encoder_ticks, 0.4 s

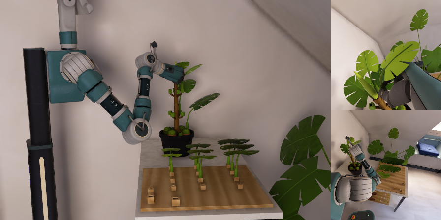R joints 35 13 -23 131 10 -96 90, 546 -12 375, 47 68 -56, 82 -57 0, 0, tips 16 36 123, 16 57 125, 6 45 63, -10 43 56, -22 42 51. Torso joints 738. Base. Camera -196 -1810 594, 35 92 -19, 93 -36 -2
2452,2191,1785,3539,2164,960,3067,0,16,36,123,16,57,125,6,45,63,-10,43,56,-22,42,51,738,0,0,2048

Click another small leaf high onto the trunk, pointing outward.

2450,2189,1782,3539,2162,961,3068,0,18,49,119,19,44,119,6,45,63,-10,43,56,-22,42,51,739,0,0,2048
